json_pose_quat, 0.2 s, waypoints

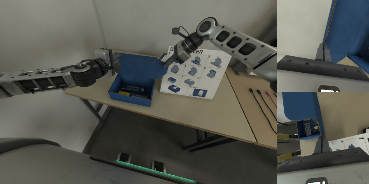R 555 -40 997, 1 56 -83, 100 -2 0, 2. L 506 199 1045, 96 -20 -20, -20 0 -98, 2. Base. Head 12 52. Camera 114 15 1294, 61 13 -78, 20 -98 0
{"right": {"position": [0.555, -0.040, 0.997], "rotation": [0.205, -0.683, -0.670, -0.207], "gripper": 0.002}, "left": {"position": [0.506, 0.199, 1.045], "rotation": [0.390, -0.501, 0.590, -0.498], "gripper": 0.002}, "base": [0.000, 0.000, 0.000], "head": [0.205, 0.901]}

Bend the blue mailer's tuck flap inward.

{"right": {"position": [0.554, -0.040, 0.997], "rotation": [0.209, -0.683, -0.670, -0.205], "gripper": 0.000}, "left": {"position": [0.507, 0.199, 1.036], "rotation": [0.441, -0.460, 0.552, -0.537], "gripper": 0.000}, "head": [0.206, 0.898]}
